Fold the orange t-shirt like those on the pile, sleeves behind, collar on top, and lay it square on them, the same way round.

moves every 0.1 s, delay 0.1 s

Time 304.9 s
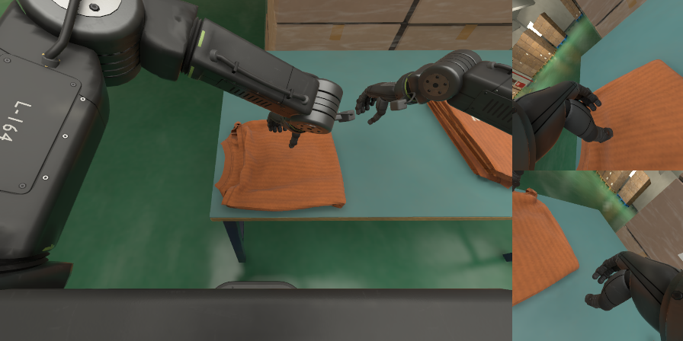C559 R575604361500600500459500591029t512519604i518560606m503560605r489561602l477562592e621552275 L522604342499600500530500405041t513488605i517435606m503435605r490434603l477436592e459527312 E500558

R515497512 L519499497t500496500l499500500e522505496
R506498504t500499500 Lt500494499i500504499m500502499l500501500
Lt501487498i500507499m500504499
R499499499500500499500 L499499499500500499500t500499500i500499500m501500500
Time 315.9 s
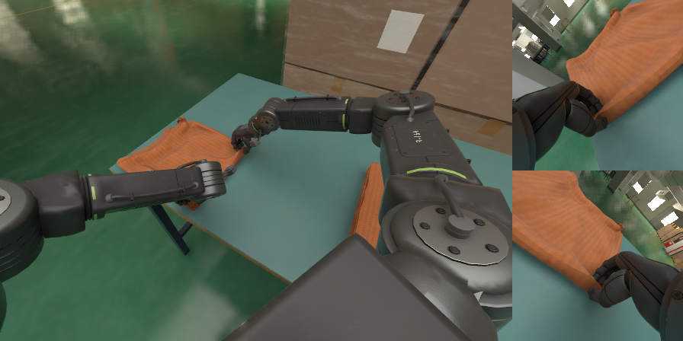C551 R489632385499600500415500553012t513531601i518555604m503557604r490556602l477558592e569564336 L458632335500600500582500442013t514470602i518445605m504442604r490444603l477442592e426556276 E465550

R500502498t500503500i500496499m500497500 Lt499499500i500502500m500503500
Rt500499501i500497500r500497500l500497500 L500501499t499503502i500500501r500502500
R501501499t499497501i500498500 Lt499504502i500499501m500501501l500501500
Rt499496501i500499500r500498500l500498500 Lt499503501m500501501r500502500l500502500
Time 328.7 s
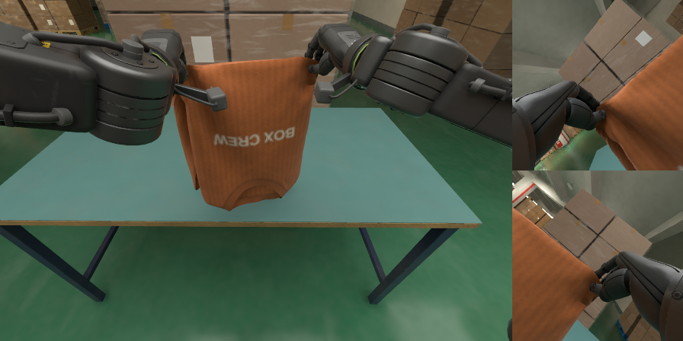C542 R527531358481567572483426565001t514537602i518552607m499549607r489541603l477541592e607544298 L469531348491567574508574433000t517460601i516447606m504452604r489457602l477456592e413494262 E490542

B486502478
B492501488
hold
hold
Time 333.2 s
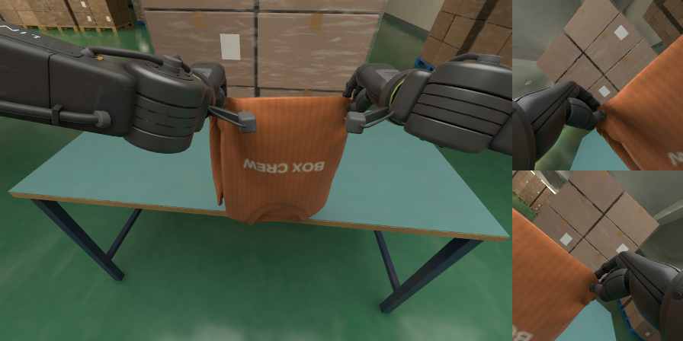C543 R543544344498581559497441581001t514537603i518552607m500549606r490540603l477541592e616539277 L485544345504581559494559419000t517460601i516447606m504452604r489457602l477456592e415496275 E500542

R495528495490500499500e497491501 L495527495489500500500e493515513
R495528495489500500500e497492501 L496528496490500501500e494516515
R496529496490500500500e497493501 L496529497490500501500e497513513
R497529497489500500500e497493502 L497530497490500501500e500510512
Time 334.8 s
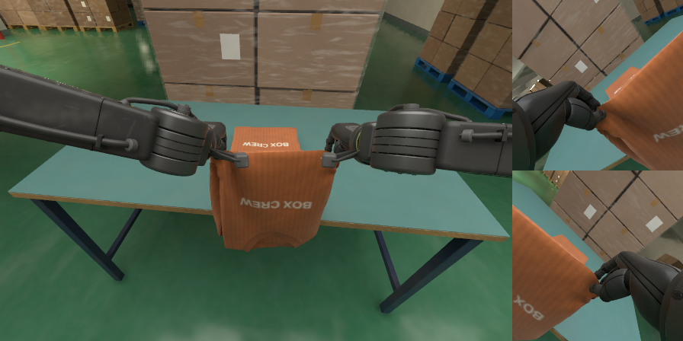C543 R541571341498595531497469595001t513536603i518551607m500548606r490540602l477541592e613533278 L482571343502595531493531405000t517460601i516448606m504453604r489457602l477456592e413506284 E500542

B501500500
B502500500
B503500500
B503500500
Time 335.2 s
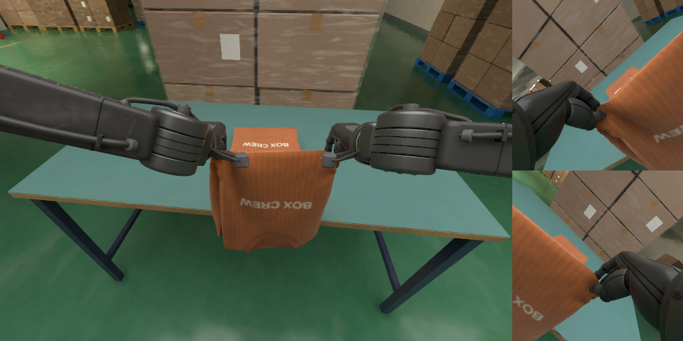C543 R541571341499595531497469595001t513536603i518551607m500548606r490540602l477541592e613533278 L482571343502595531493531405000t517460601i516448606m504453604r489457602l477456592e414506284 E500542

B504500500
B505500500
B506500500
B507500500
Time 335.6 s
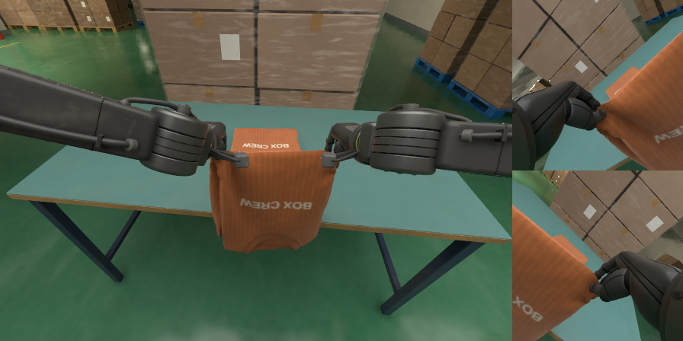C543 R540571341499595531497469595001t513536603i518551607m500548606r490540602l477541592e613533278 L482571343502595531493531405000t517460601i516448606m504453604r489457602l477456592e413506284 E500542

B508500500
B509499500
B509499500
B509500500
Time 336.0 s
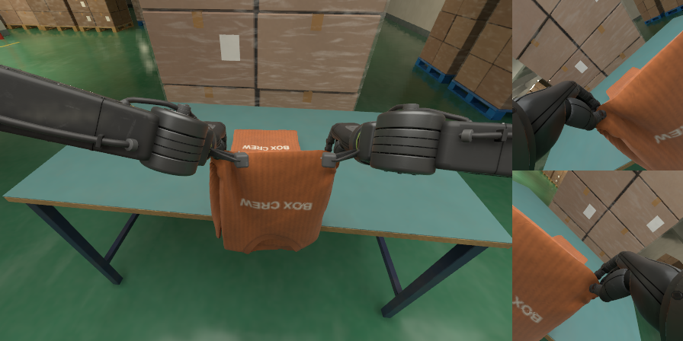C543 R541571341499595531497469595001t513536603i518551607m500548606r490540602l477541592e613533278 L482571343502595531493531405000t517460601i516448606m504453604r489457602l477456592e414506284 E500542

L500499498 B510500500
B511500500
B512500500
B513500499
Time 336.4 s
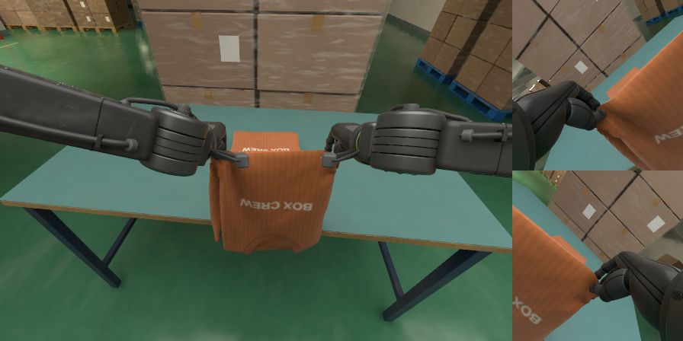C543 R541571341499595531497469595001t513536603i518551607m500548606r490540602l477541592e613533278 L482571343502595531493531405000t517460601i516448606m504453604r489457602l477456592e414506284 E500542

B513499499
B514499500
B514500500
B515500500
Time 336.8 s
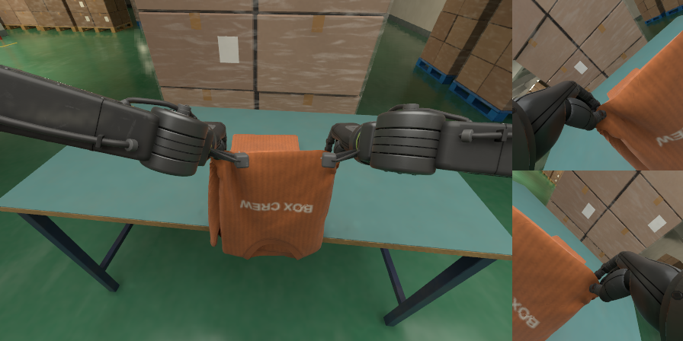C543 R540571341498595531497469595001t513536603i518551607m500548606r490540602l477541592e613533278 L482571343502595531493531405000t517460601i516448606m504453604r489457602l477456592e413506284 E500542

B515500500
B516499500
B516500500
B516500500
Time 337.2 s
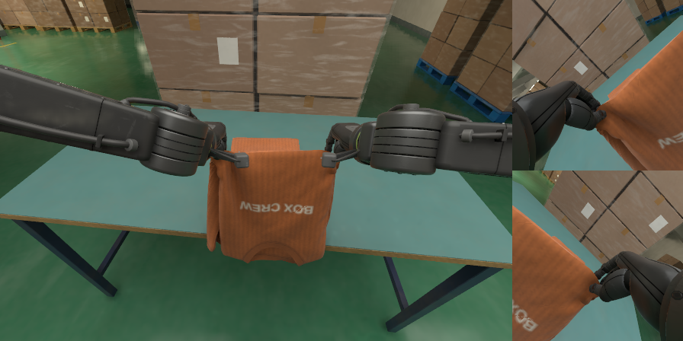C543 R541571341499595531497469595001t513536603i518551607m500548606r490540602l477541592e613533278 L482571343502595531493531405000t517460601i516448606m504453604r489457602l477456592e414506283 E500542

B516500500
B517499500
B518499500
B518499499
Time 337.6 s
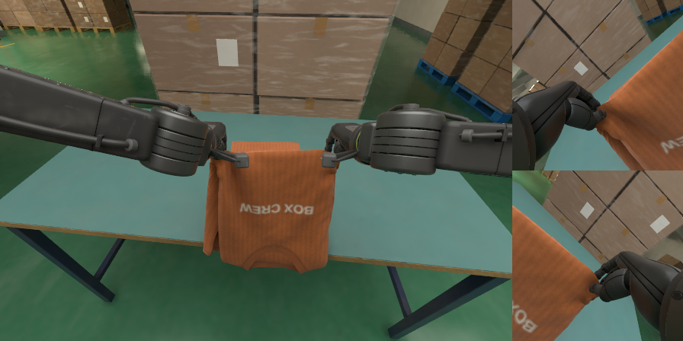C542 R541571341499595531497469595001t513536603i518551607m500548606r490540603l477541592e613533278 L482571343502595531493531405000t517460601i516448606m504453604r489457602l477456592e414506284 E500542

B518500499
R499499498 B518500500
B518500500
B518499500
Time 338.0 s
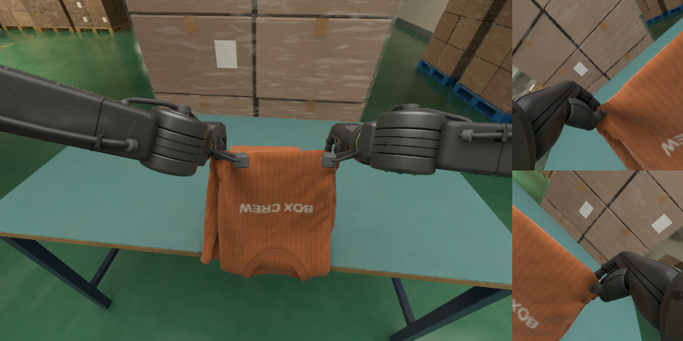C543 R540571341499595531497469595001t513536603i518551607m500548606r490540602l477541592e613533277 L482571343502595531493531405000t517460601i516448606m504453604r489457602l477456592e414506283 E500542

B518499500
B518500500
B518500500
B518500500
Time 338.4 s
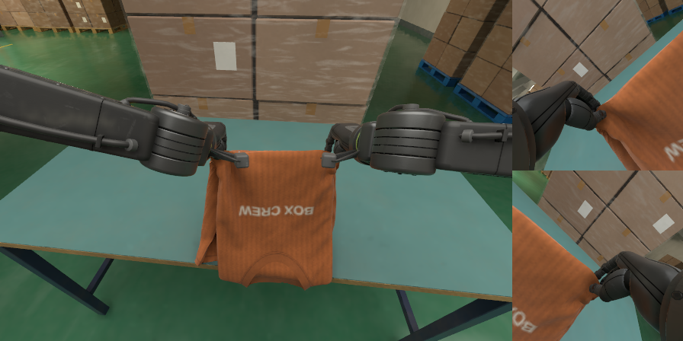C543 R540571341498595531497469595001t513536603i518551607m500548606r490540602l477541592e613533277 L482571343502595531493531405000t517460601i516448606m504453604r489457602l477456592e413506283 E500542

B518499500
B518499499
B518499500
B517500500
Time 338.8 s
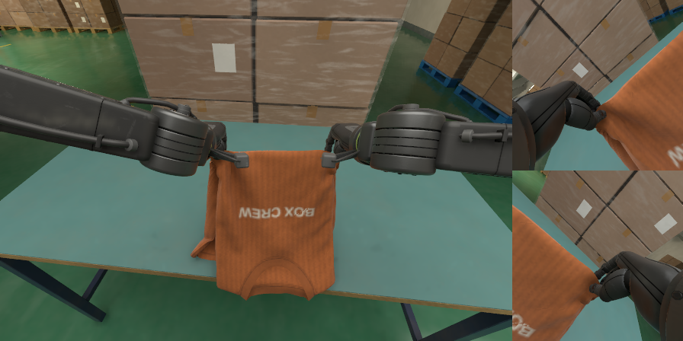C543 R540571341499595531497469595001t513536603i518551607m500548606r490540603l477541592e613533278 L482571343502595531493531405000t517460601i516448606m504453604r489457602l477456592e413506283 E500542

B517500500
B517500500
B517500500
B516499500
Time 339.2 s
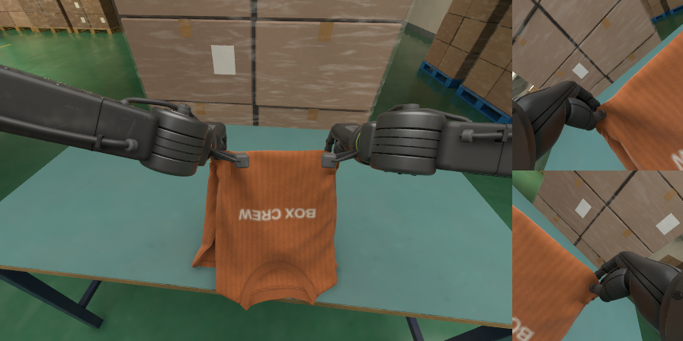C543 R540571341499595531497469595001t513536603i518551607m500548606r490540603l477541592e613533278 L482571343502595531493531405000t517460601i516448606m504453604r489457602l477456592e414506283 E500542

B515499499
B515500500
B515500500
B514500500
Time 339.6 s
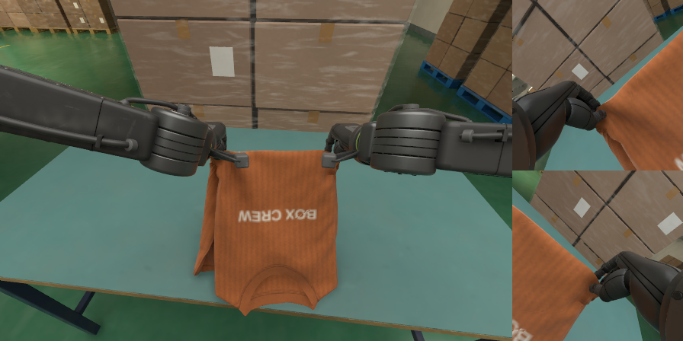C543 R540571341498595531497469595001t513536603i518551607m500548606r490540603l477541592e613533278 L482571343502595531493531405000t517460601i516448606m504453604r489457602l477456592e413506284 E500542

B514499500
B513499500
B513500500
B512500499
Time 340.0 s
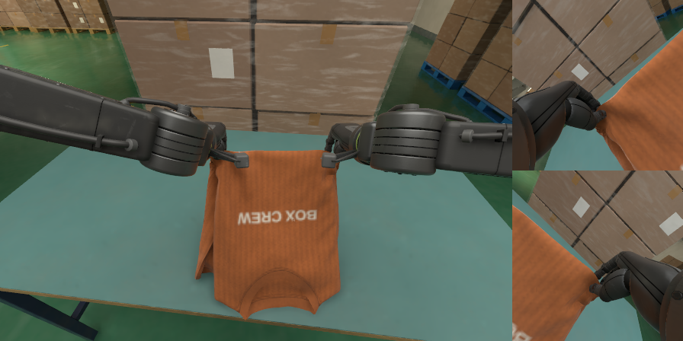C543 R540571341499595531497469595001t513536603i518551607m500548606r490540603l477541592e613533278 L482571343502595531493531405000t517460601i516448606m504453604r489457602l477456592e414506283 E500542

B511500500
B510500500
B510500500
B509499500
